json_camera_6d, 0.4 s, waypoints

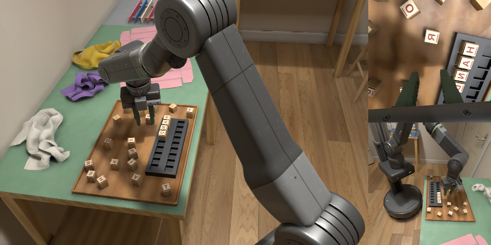R -120 -7 1004, 5 73 69, 99 -11 4, 32. Base. Camera 1552, -5 -72 -69
{"arm": {"position": [-0.120, -0.007, 1.004], "rotation": [-0.110, -0.679, 0.726, 0.993, -0.113, 0.044], "gripper": 0.032}, "base": [0.000, 0.000, 0.000]}

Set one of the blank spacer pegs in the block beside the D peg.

{"arm": {"position": [-0.212, -0.033, 1.055], "rotation": [-0.585, -0.535, 0.609, 0.809, -0.433, 0.397], "gripper": 0.032}, "base": [0.000, 0.000, 0.000]}
